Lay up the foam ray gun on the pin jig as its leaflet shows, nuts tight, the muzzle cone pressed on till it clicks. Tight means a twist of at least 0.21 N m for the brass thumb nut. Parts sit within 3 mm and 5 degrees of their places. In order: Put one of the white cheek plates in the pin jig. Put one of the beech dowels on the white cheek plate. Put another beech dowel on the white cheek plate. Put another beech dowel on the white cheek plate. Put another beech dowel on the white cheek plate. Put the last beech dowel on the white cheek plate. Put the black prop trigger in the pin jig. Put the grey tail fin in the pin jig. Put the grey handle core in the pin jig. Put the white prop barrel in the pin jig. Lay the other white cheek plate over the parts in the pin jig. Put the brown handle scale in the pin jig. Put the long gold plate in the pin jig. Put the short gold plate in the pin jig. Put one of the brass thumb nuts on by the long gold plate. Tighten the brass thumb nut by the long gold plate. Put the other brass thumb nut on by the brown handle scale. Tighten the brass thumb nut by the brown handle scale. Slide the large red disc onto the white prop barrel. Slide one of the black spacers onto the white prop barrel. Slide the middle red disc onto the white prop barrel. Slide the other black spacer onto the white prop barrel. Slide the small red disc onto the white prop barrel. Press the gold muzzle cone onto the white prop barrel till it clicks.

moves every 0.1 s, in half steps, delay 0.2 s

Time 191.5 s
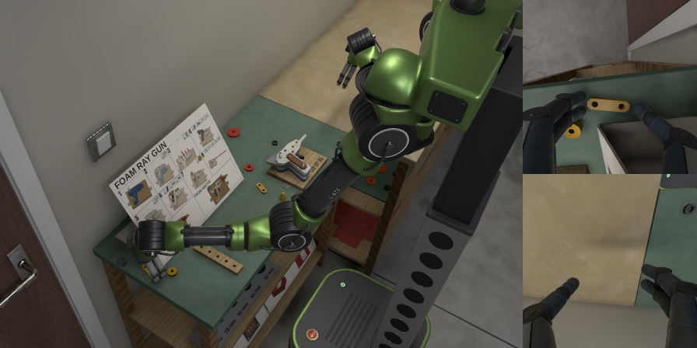C547 R588777633486597522453513413086t500448645i512552647m488551646e626765539 L429817447501600499429501571066t500542645i512459646m488459646e527756441

L502500500t500501501
hold
Lt500495500i500505500m500505500
Lt500495500
Li500505500m500505500
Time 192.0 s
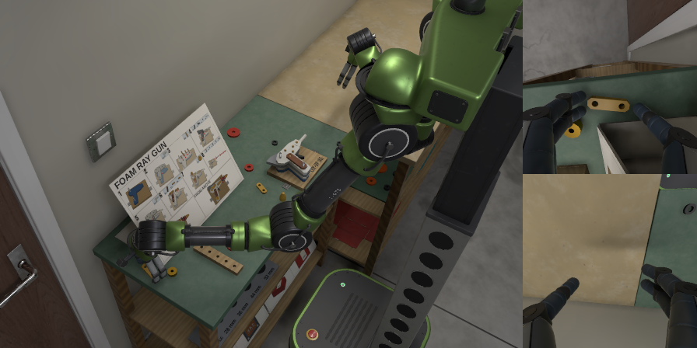C547 R588777632486597522453513413086t500448645i512552647m488551646e626765539 L429817447501600499428501570065t500542646i512460646m488460646e527756441

Lt500495500i500505500m500505500
L504502499498500500500t500495500i500505500m500505500
Lt500495500i500505500m500505500
Lt500499500i500505500m500505500
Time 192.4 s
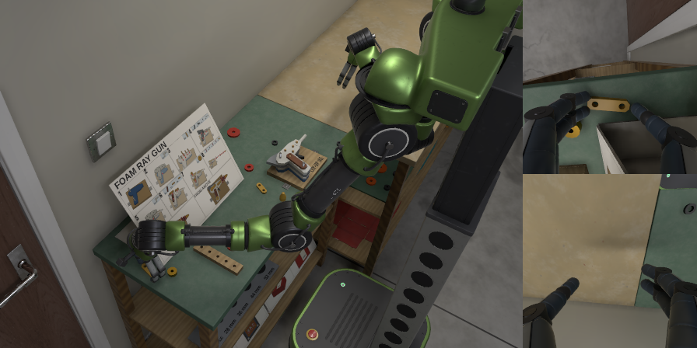C547 R588777633486597522453513413086t500448645i512552647m488551646e626765539 L429817447501600499428501570054t500537645i512466646m488466646e527756441

Li500501500m500501500
L502502498t500495500i500502500m500502500
Lt500493499i500503499
L502498498m500503499
L502490498t500493499m500504499
L502480498i500504499
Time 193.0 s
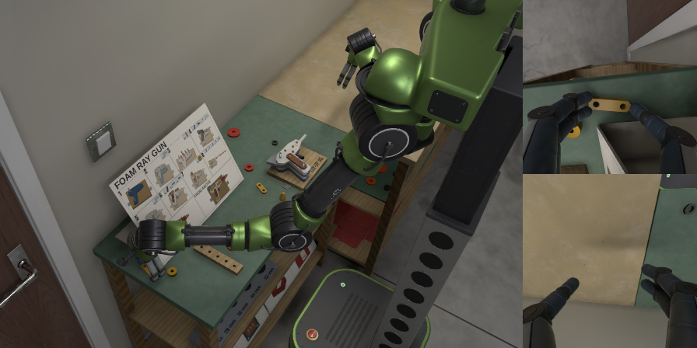C547 R588777633486597522453513413086t500448645i512552647m488551646e626765539 L429817447501600499428501570051t500536645i512468646m488468647e527756441

L502468500
L502468500t500495500i500504500m500504500
hold
Li500505500m500505500
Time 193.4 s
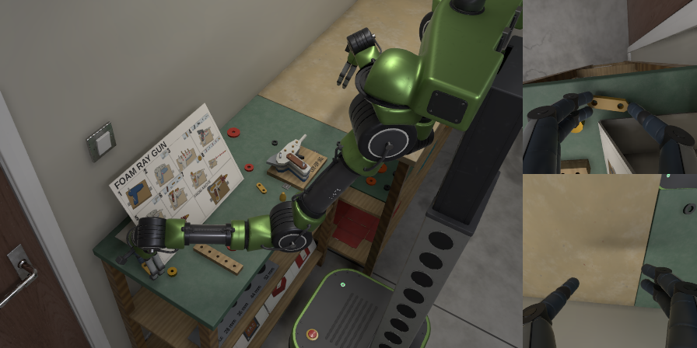C547 R588777632486597522453513413086t500448645i512552647m488551646e626765539 L429813447501600499428502570047t500533645i512469646m488469646e527756441

Lt500495499
hold
hold
L513480482500510500500
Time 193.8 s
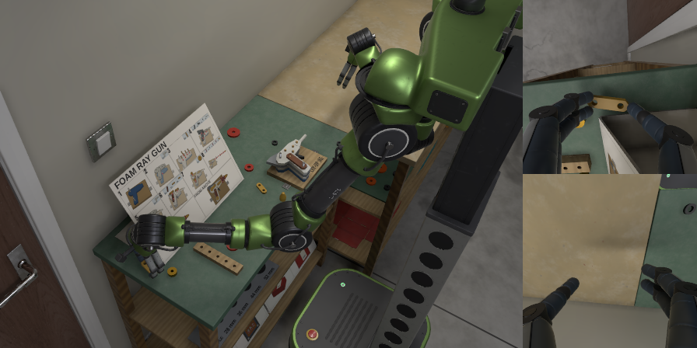C547 R588777632486597522453513413086t500448645i512552647m488551646e626765539 L429812447501600498428502570047t500533645i512469647m488469647e527756441

L530464467500518500500
L559462462498530500500
L586472470498536500500
L601488503496540499500
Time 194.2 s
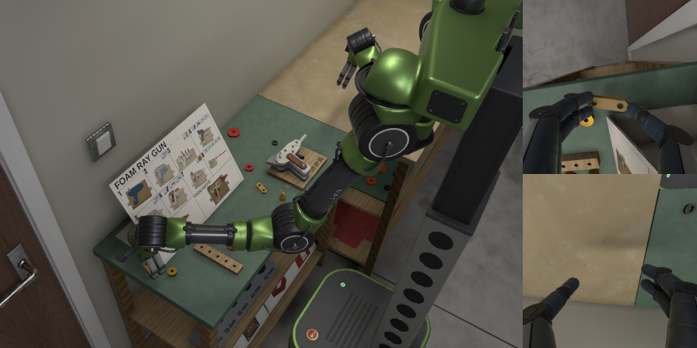C547 R587777633486597522453513413086t500448645i512552647m488551646e626765539 L433808443501600498435502576047t500533645i512469647m488469647e530757439

L603498536496538499500
L598504568496534497500
L591506585498530498500
L583506594498528498500
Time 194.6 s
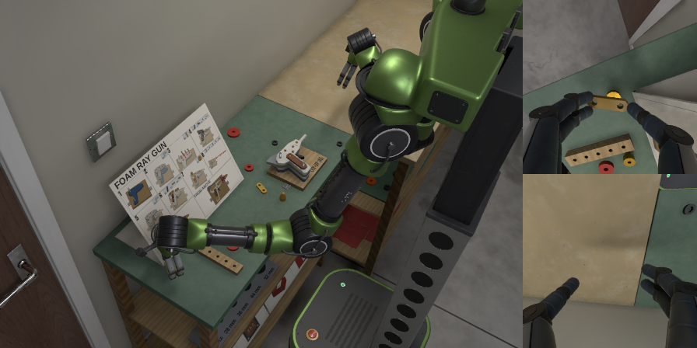C547 R588777632486597522453513413086t500448645i512552647m488551646e626765539 L450807447500600496453504588047t500533645i512469647m488469647e543762441

L579504595498526498500
L577502597500524498500
L575502596500522498500
L577500597500520500500
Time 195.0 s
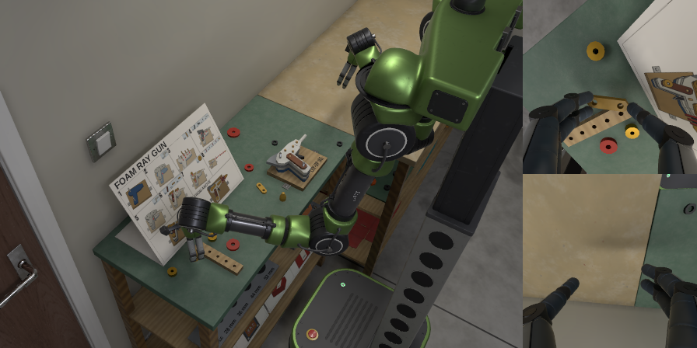C547 R588777633486597522453513413086t500448645i512552647m488551646e626765539 L463808463500600494468506595047t500533645i512469647m488469647e554764444

L577500597500520500500
L578496597500520500500
L579494595500522498500
L581492591500522498500
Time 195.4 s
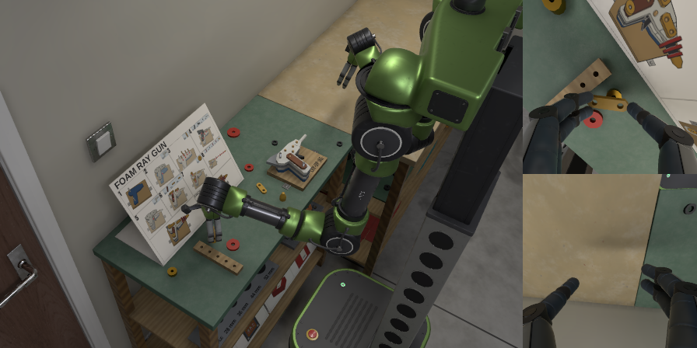C547 R588777633486597522453513413086t500448645i512552647m488551646e626765539 L476808480499600493480506598047t500533645i512469647m488469647e563765445

L583490584500522498500
R500498498 L577488570500524500500
L566488554500524500500
L543490532
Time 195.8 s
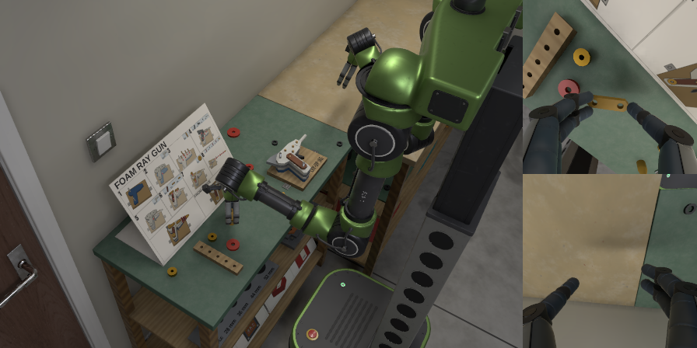C547 R588777633486597522453513413086t500448645i512552647m488551646e626765539 L490806495499600493493507600047t500533645i512469647m488469647e568765444

L522494514500508498500
hold
hold
hold
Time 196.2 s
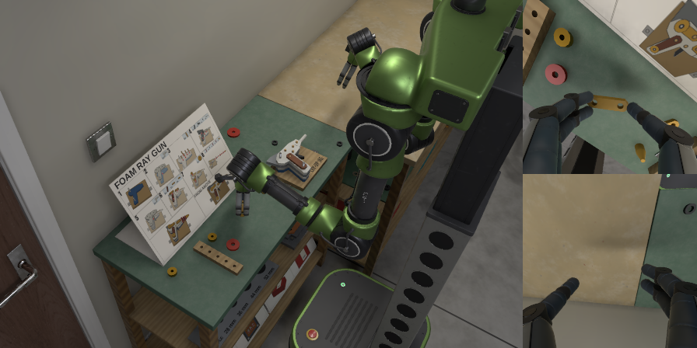C547 R588777633486597522453513413086t500448645i512552647m488551646e626765539 L495805499498600492501508600047t500533645i512469647m488469647e569765443

hold
hold
L500498498
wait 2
L504518501498500500500
L507536505494500497500
L511548506492500497500
